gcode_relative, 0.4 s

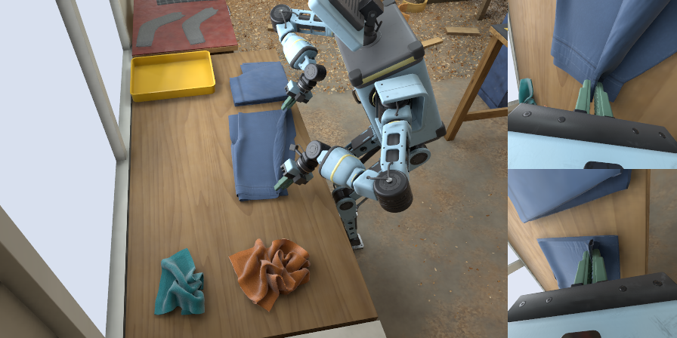R 379 -103 34, 56 5 -83, -83 -6 -56, 4. L 452 343 34, 64 9 -77, -76 -12 -64, 8. Base. Camera 604 1267 1198, -4 -66 -75, -100 6 0

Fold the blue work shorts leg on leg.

T1 G91 G1 X0.4 Y0.1 Z3.7 A-0.1 B0.4 C0.0 S5.9
T2 G91 G1 X0.4 Y0.3 Z0.9 A0.0 B0.0 C0.2 S4.3
